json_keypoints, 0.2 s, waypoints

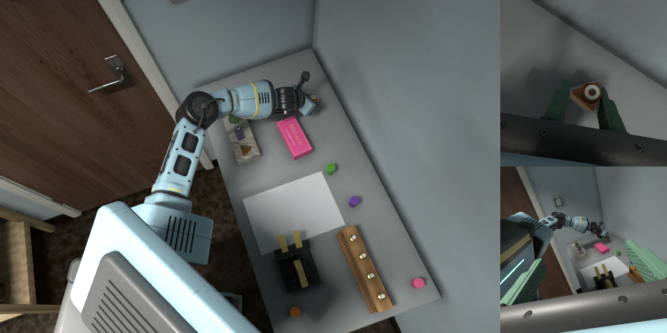R 379 -51 442, -15 99 -7, 99 15 -2, 110. L 387 833 42, 43 47 -77, 73 -68 0, 35. Base. Camera 365 127 1171, -14 36 -92, 99 11 -11
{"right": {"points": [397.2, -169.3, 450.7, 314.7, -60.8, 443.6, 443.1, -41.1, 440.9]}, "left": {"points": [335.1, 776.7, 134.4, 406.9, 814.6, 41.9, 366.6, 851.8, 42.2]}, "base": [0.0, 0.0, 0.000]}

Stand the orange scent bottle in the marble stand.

{"right": {"points": [397.3, -168.6, 450.9, 314.7, -60.2, 443.8, 443.1, -40.4, 441.1]}, "left": {"points": [334.9, 776.3, 135.4, 402.4, 817.6, 42.5, 369.6, 847.9, 42.8]}, "base": [-0.1, 0.1, 0.000]}
